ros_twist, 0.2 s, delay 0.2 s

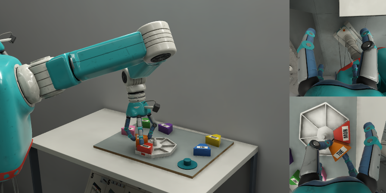R 235 -546 58, -17 -7 -98, 5 100 -8, 38, tips 0 -26 123, 79 0 120, 0 25 123, -80 0 119. L 351 -52 282, 0 0 -100, 0 -100 0, 126, tips 0 73 123, 73 0 123, 0 -73 123, -73 0 123. Base. Camera -1050 -451 621, 95 -8 -31, -9 -100 -3

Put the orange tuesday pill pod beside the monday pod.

right_twist: {linear: {x: -0.002, y: 0.001, z: -0.031}, angular: {x: 0.00, y: 0.00, z: 0.00}}
right_gripper: {position: 0.023}
right_thumb: {thumb_x: 0.000, thumb_y: 0.000, thumb_z: 0.000}
right_index: {index_x: 0.000, index_y: 0.000, index_z: 0.000}
right_middle: {middle_x: 0.000, middle_y: 0.000, middle_z: 0.000}
right_ring: {ring_x: 0.000, ring_y: 0.000, ring_z: 0.000}
left_twist: {linear: {x: 0.000, y: 0.000, z: 0.000}, angular: {x: 0.00, y: 0.00, z: 0.00}}
left_gripper: {position: 0.126}
left_thumb: {thumb_x: 0.000, thumb_y: 0.000, thumb_z: 0.000}
left_index: {index_x: 0.000, index_y: 0.000, index_z: 0.000}
left_middle: {middle_x: 0.000, middle_y: 0.000, middle_z: 0.000}
left_ring: {ring_x: 0.000, ring_y: 0.000, ring_z: 0.000}
cmd_vel: {linear: {x: 0.000, y: 0.000}, angular: {z: 0.00}}
